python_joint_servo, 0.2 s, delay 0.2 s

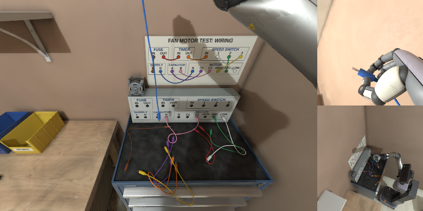R joints 137 31 92 81 72 -2 -52, 427 86 1668, -14 96 23, 83 -1 55, 1, tips 14 29 90, 16 47 91, 5 38 53, -8 36 47. Torso joints 844. Base. Head 6 38. Camera 137 7 1529, 78 8 -61, 10 -100 0
arm.servo_j([2.390, 0.550, 1.614, 1.414, 1.257, -0.029, -0.914])
arm.gripper.move(0.001)
arm.move_thumb(0.014, 0.029, 0.090)
arm.move_index(0.016, 0.047, 0.091)
arm.move_middle(0.005, 0.038, 0.053)
arm.move_ring(-0.008, 0.036, 0.047)
torso.move(0.844)
base.move(0.000, 0.000, 0.000)
head.move(0.099, 0.661)

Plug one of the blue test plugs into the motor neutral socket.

arm.gripper.move(0.000)
arm.move_thumb(0.016, 0.041, 0.084)
arm.move_index(0.018, 0.036, 0.084)
arm.move_ring(-0.008, 0.035, 0.048)
head.move(0.098, 0.661)
